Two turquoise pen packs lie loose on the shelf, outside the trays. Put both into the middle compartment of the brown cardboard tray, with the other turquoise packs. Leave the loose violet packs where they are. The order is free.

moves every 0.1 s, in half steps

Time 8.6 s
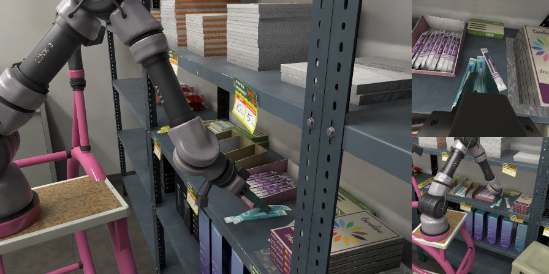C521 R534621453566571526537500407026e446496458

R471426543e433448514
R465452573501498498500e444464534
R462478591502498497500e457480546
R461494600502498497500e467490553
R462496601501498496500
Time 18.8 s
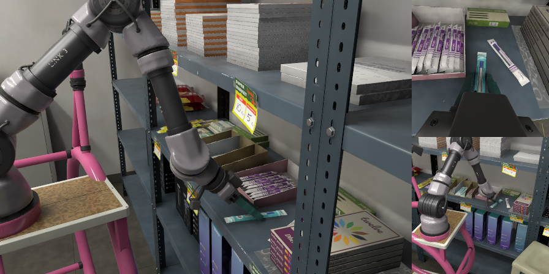C521 R532635462569571515521500402030e449503472

R497498500500500500497
hold
R497498500500500500497
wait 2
R500498500
hold
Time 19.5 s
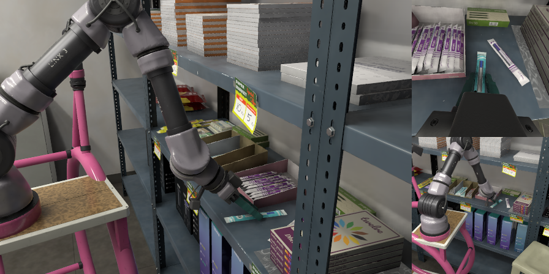C521 R532635462569571515521500402026e449503472

hold
hold
R497478500
R497456500
R493432500
R489418505e440442481
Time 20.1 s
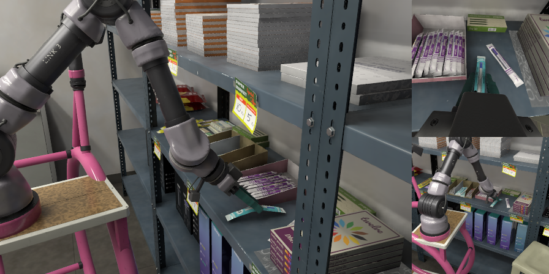C521 R532629462569571515521500402026e444497469

R476418530501498498500
R467432560500496497500
R461458585501492496500
R458482600501492496500
R459494606501492496500e461498561
